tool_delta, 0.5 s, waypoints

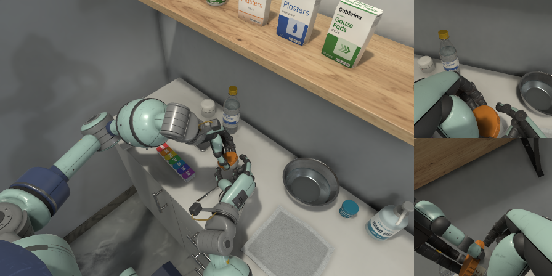R 53 618 404, -18 35 92, 87 -37 31, 39, tips 15 10 124, 15 83 126, 6 43 74, -10 40 66. L 45 600 412, 43 83 -35, -25 -26 -93, 49, tips 15 -19 124, 22 -82 125, 3 -84 125, -12 -77 122. Camera 1647, -2 78 63, 100 2 0

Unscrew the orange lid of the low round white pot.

R500500500500500500493t500502500i500490500m500500500r500500500 L500500500500500500485t502461486i499525495m501515497r501506499
